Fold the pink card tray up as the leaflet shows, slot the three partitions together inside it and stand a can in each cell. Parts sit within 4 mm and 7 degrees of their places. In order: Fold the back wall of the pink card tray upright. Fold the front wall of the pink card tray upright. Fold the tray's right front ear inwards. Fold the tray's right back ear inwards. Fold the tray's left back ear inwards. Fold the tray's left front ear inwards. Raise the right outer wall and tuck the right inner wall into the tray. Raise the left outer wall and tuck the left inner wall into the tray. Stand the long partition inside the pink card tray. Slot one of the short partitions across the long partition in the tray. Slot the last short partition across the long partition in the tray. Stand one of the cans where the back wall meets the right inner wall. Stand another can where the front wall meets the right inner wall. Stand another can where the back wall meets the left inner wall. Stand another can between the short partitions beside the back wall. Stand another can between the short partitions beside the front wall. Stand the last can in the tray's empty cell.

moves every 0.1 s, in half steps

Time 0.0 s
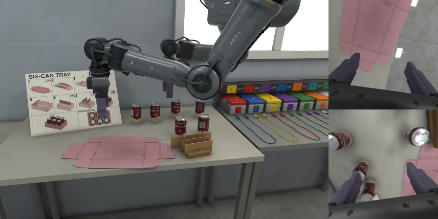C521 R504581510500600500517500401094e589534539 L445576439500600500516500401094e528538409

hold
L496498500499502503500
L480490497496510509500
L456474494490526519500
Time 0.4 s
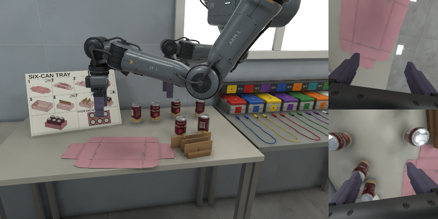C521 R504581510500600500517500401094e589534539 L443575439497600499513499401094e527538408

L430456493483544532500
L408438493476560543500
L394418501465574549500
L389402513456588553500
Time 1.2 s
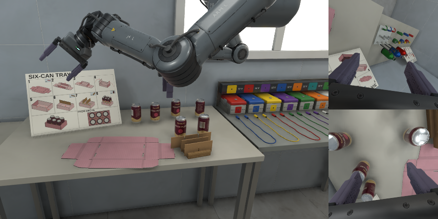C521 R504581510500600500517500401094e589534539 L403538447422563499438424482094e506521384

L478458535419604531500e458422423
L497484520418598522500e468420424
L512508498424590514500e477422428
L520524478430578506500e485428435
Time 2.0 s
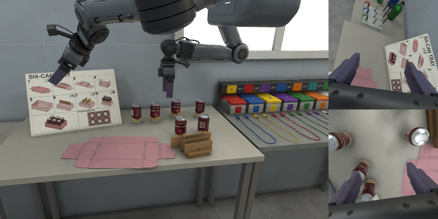C521 R504581510500600500517500401094e589534538 L408542440430567526498462592094e497491357

L511512478485514497500e501482488
hold
hold
hold
hold
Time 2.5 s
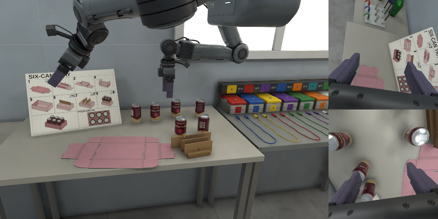C521 R504581510500600500517500401094e589534539 L409543439432568526501466594094e497489356

L500500500499500498500
L503504494495506498500
L512512475485516497500
L525524445471528493500e505464472
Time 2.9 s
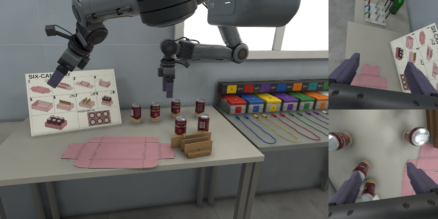C521 R504581510500600500517500401094e589534539 L409544437433570526504469595094e497488355

L538530415460538485500e507442462
L556536381452546478500e515430453
L574536351450550470500e526426447
L592528330452550462500e536424444
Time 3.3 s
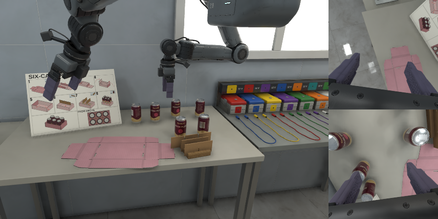C521 R504581510500600500517500401094e589534538 L422552411454587517536501593094e501473344

L606514322458544457500e539424449
L613502331468536454500e542428457
L610492358479526457500e540442465
L596486391487518464500e537458471
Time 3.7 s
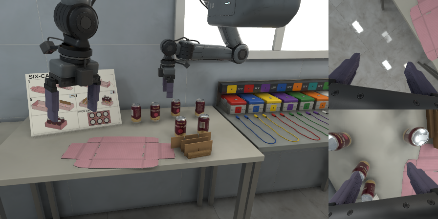C521 R504581510500600500517500401094e589534538 L446553376487599503562506578094e511459334

L572486427492512473500e524472482
L539492463496506484500e513486491
L514498488e504492498
Le500498500
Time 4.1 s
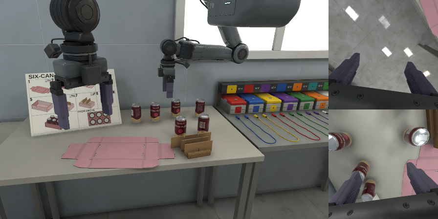C521 R504581510500600500517500401094e589534539 L456551365499600500567500574094e515455331

hold
hold
hold
R496498497
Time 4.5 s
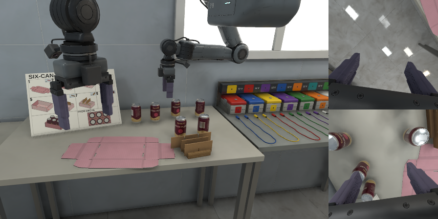C521 R504581510500600500517500401094e589534539 L456551365500600500567500574094e515455331

R488496491497500504500
R479494482497500506500
R470490473496498509500
R460484467494498515500
